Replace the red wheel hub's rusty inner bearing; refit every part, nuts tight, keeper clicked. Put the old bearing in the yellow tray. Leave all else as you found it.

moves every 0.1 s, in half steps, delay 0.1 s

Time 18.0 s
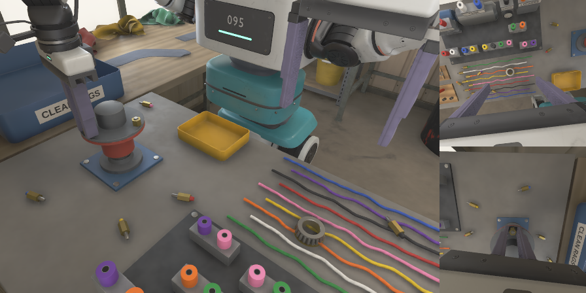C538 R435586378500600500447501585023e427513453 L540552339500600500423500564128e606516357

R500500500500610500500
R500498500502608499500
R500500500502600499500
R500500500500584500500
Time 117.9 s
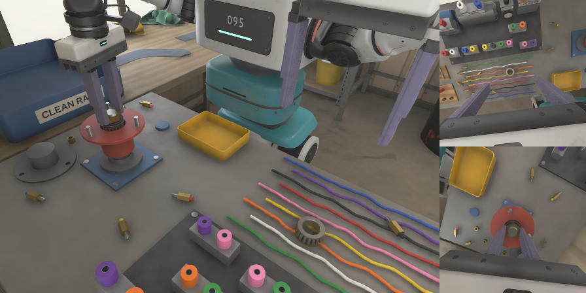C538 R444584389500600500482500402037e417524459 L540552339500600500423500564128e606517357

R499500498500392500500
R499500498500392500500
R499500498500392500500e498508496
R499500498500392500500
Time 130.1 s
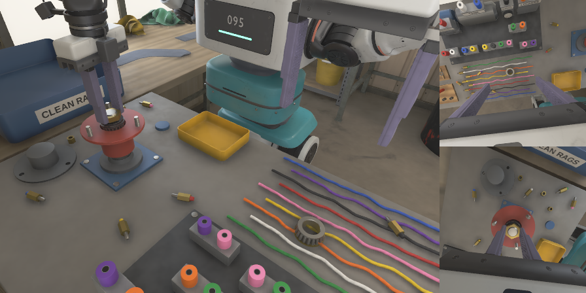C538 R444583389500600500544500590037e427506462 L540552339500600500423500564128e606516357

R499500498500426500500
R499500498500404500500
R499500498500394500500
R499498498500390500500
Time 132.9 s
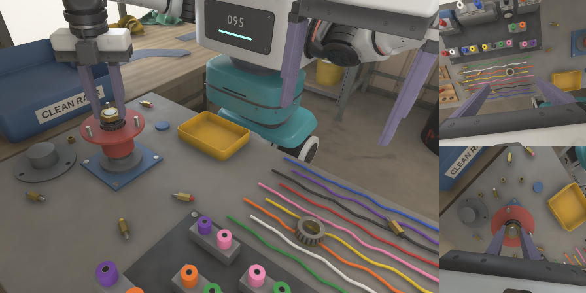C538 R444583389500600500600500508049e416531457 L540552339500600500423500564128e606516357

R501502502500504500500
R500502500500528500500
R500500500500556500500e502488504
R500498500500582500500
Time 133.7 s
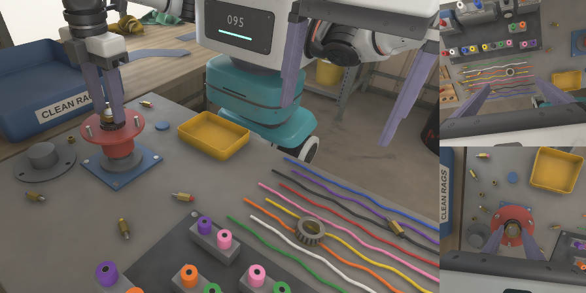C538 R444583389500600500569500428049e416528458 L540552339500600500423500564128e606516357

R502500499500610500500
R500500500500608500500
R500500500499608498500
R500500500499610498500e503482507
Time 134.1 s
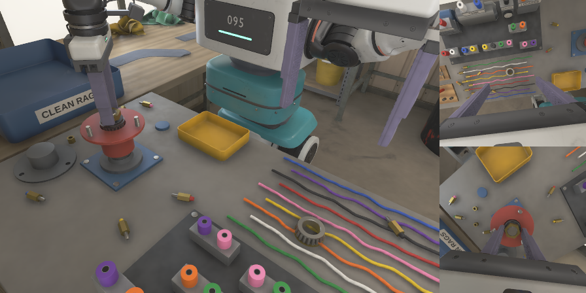C538 R444583389500600500494500400049e417524458 L540552339500600500423500564128e606516357

R500500500500610500500
R500498500500608500500
R500498500500608500500
R501500502500608500500
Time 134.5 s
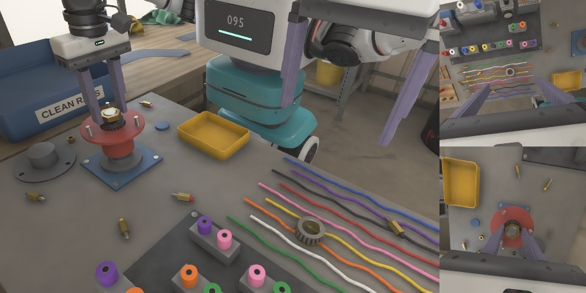C538 R444583389500600500423500436049e418521459 L540552339500600500423500564128e606516357

R500500500500608500500e509478505
R500500500500610500500
R500500500500610500500
R500502500500608500500
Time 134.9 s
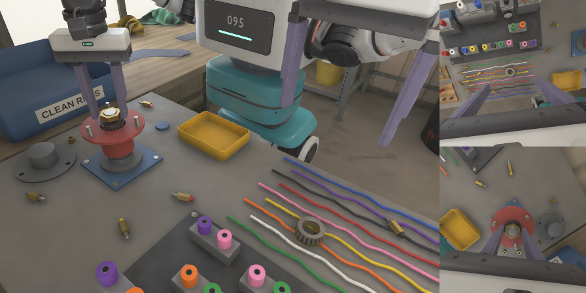C538 R444583389500600500401500513049e420516460 L540552339500600500423500564128e606517357

R500500500500606500500
R500500500500590500500e511478504
R500500500500570500500
R500500500500540500500
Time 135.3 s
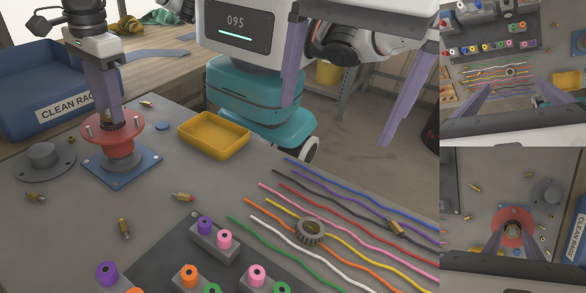C538 R444583389500600500434500575049e422512461 L540552339500600500423500564128e606516357

hold
R500500500
R500500500500498500460
R500500500500500500460
R500500500500500500460
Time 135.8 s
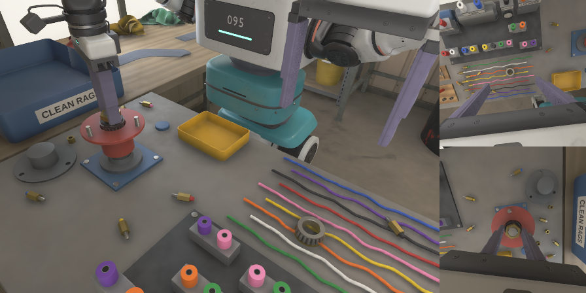C538 R444583389500600500443500582049e422512461 L540552339500600500423500564128e606516357

hold
R500500500500500500460
hold
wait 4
R500500500500472500500
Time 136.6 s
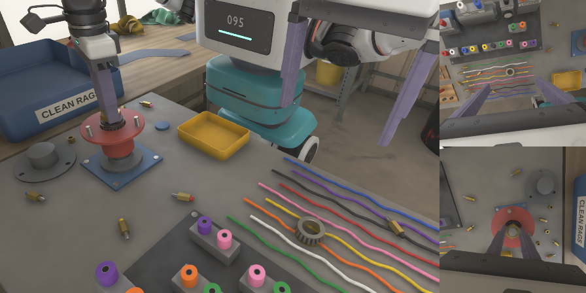C538 R444583389500600500443500582037e422512461 L540552339500600500423500564128e606516357

R500500500500442500500
R500500500500416500500
R500500500500400500500
R500500500500394500500
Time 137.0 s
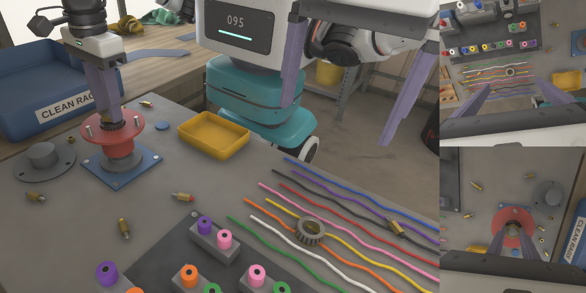C538 R444583389500600500412500547037e420516460 L540552339500600500423500564128e606516357

R500500500500392500500e493514499
R500500500500390500500
R500500500500390500500
R498500501500390500500
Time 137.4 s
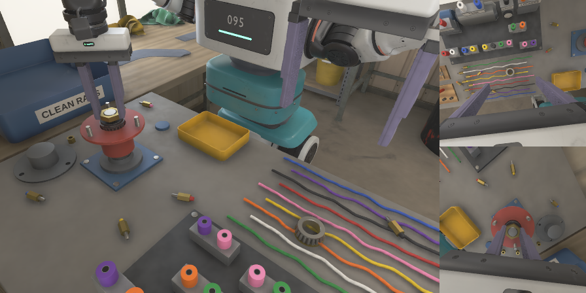C538 R444583389500600500405500467037e419520459 L540552339500600500423500564128e606516357

R498500501500390500500
R498500501500392500500
R498500501500392500500e497508499
R497500499500390500500
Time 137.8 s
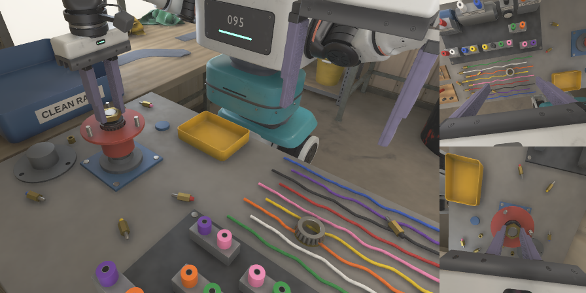C538 R444583389500600500460500409037e417523459 L540552339500600500423500564128e606516357

R497500499500390500500
R497500499500392500500
R497500499500392500500
R497500499500390500500
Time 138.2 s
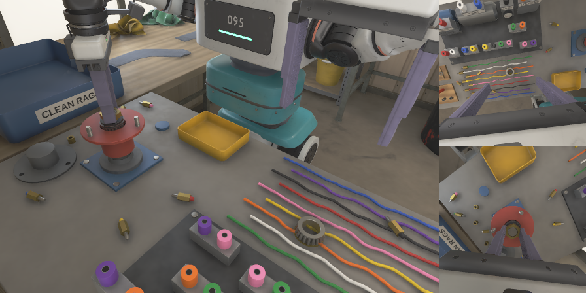C538 R444583389500600500549500413037e416527458 L540552339500600500423500564128e606516357

R497500497500394500500
R498500496500410500500e499506498
R498498496500430500500
R499496498500460500500
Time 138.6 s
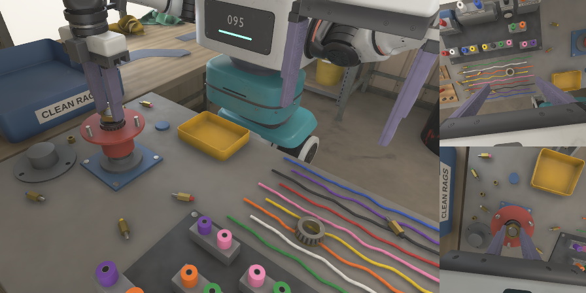C538 R444583389500600500591500458037e416529457 L540552339500600500423500564128e606516357

R499494498498486501500
R499494498
R499494498
hold
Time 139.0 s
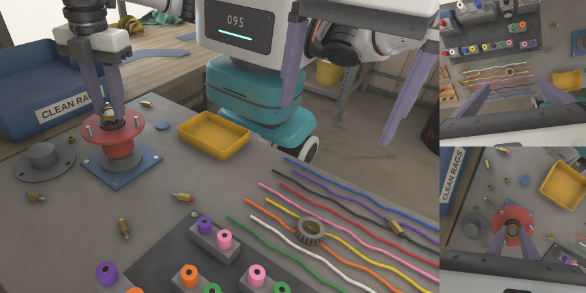C538 R444582389500600500595500469037e416529457 L540552339500600500423500564128e606516357

hold
hold
R499486498
R501472497500502500500
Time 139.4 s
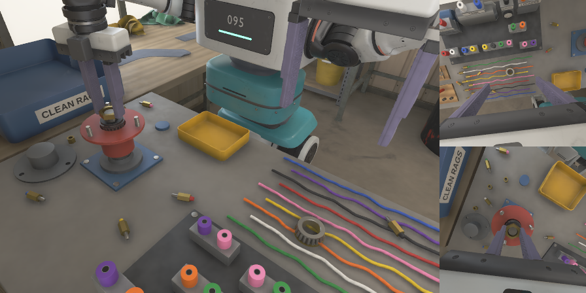C538 R444580389500600500595500468037e416528457 L540552339500600500423500564128e606516357

R507464497500506500500
R518468497500512500500
R536482493500528500500
R556500489500544500500
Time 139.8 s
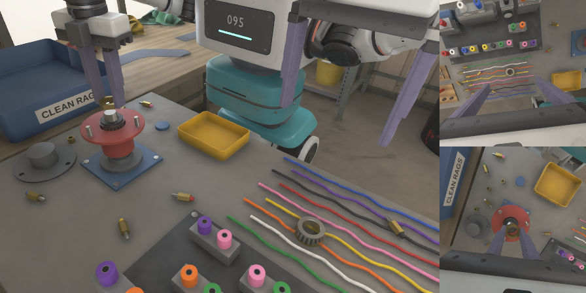C538 R448574388500600500591500458037e419525455 L540552339500600500423500564128e606516357

R576512485500558500500
R589518484500568500500
R595524483499574498500e541484463
R594530481499574498500
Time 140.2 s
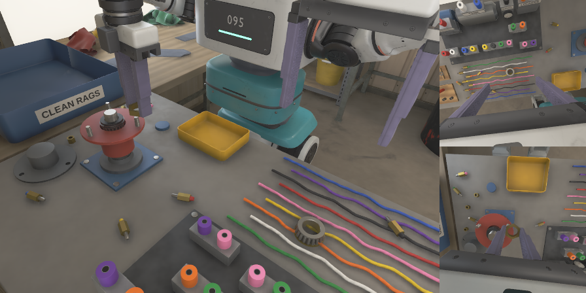C538 R466578384500600500560500420037e427522447 L540552339500600500423500564128e606516357

R588542482499570498500
R580556483499564498500
R559574490499546498500
R536588493499530498500
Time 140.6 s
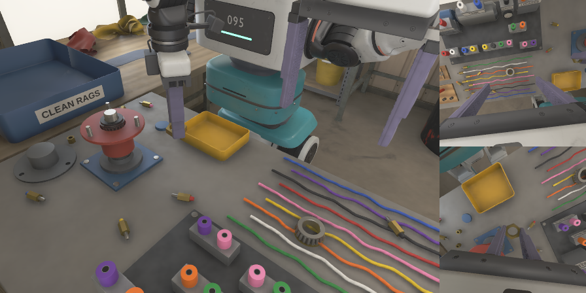C538 R483590380500600500519500402037e435524438 L540552339500600500423500564128e606516357

R515594496
R506592499500504500500
R500574500
R500556500e497520497
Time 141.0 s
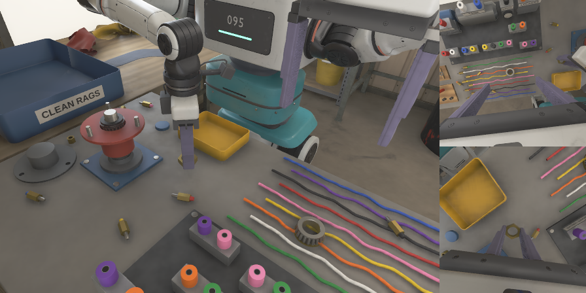C538 R485610380500600500513500401037e435533435 L540552339500600500423500564128e606516357

R500538500
R500526500
hold
R498504501500500500514
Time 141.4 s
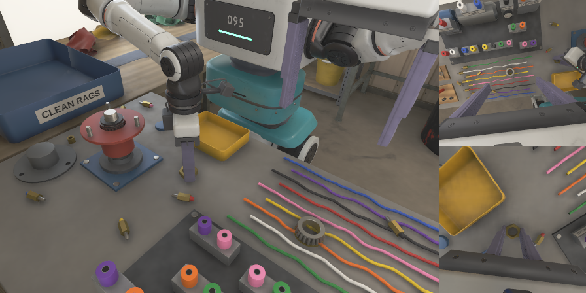C538 R485616380500600500513500401037e435535434 L540552339500600500423500564128e606516357

hold
hold
hold
R500500500
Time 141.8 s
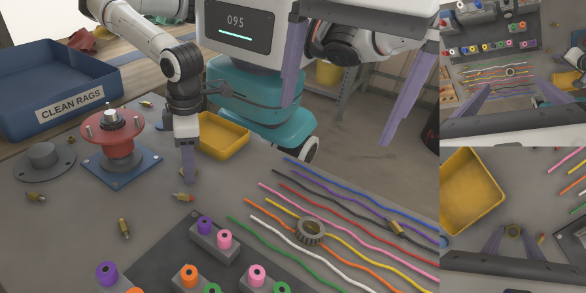C538 R485616380500600500513500401051e435535434 L540552339500600500423500564128e606516357

hold
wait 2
R500486500
R500468500
R497444499
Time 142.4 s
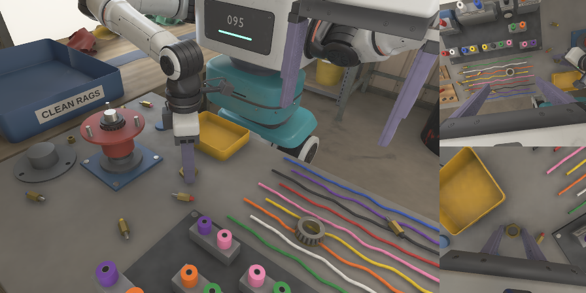C538 R485613380500600500513500401051e435533435 L540552339500600500423500564128e606516357

R494426501
R485412504
R475408507500500500515
R457412507
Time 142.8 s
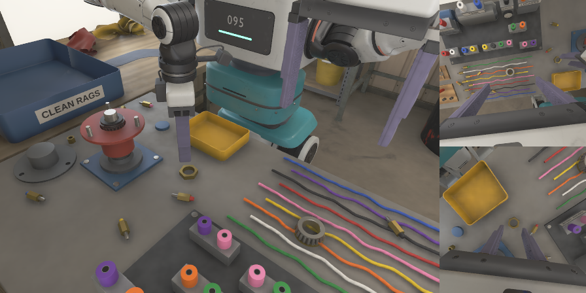C538 R482594381500600500513500401051e434525439 L540552339500600500423500564128e606516357

R441422510
R426438515
R416452517
R408466518e462488549
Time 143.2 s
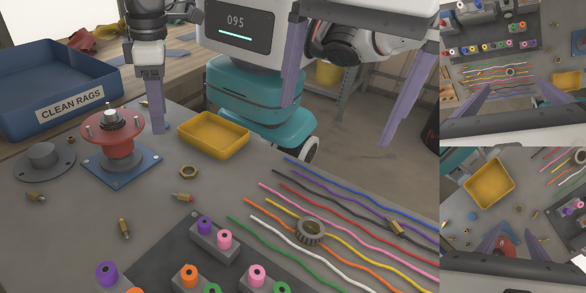C538 R466580384500600500513500401066e427521448 L540552339500600500423500564128e606516357

R406474519
R414480518
R428488514
R449508509
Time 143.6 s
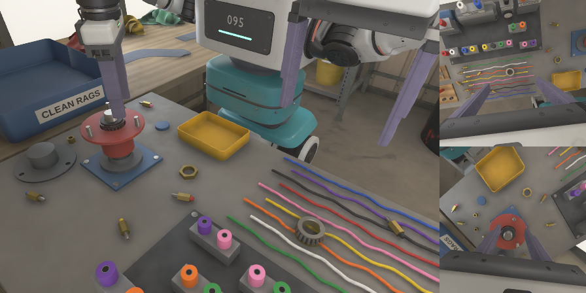C538 R448575388501600500513499401066e420520457 L540552339500600500423500564128e606516357

R470530506
R486544504
R496546502
R500538500
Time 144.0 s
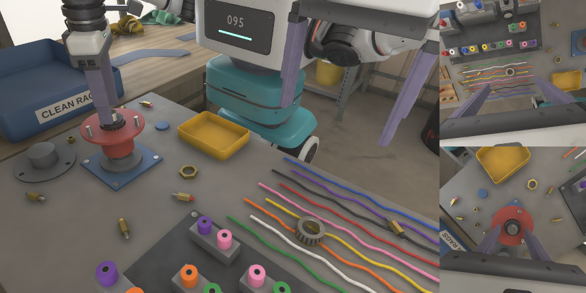C538 R444585389500600500513500401066e417524459 L540552339500600500423500564128e606516357

R500528500
R499516498
R502506499
hold
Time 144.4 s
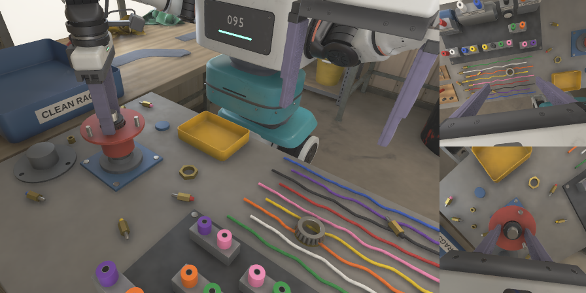C538 R444588389500600500513500401066e416526459 L540552339500600500423500564128e606516357

R500498500498500501460
R500498500498500501460
R500500500500500500460
R500500500500500500460
